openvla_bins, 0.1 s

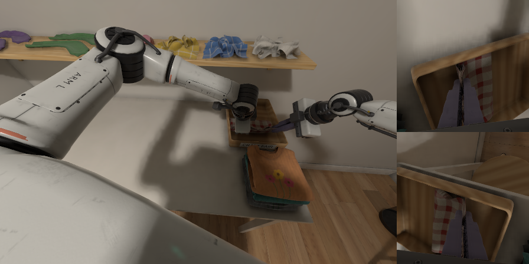R 343 -13 587, -17 24 96, -8 96 -26, 4. L 188 -23 595, 24 26 93, 8 -97 25, 5. Base. Head 24 49. Camera 1279, 0 -65 -76

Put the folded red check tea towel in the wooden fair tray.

128 132 130 123 128 128 2 127 132 129 122 127 129 6 128 128 128 128 128
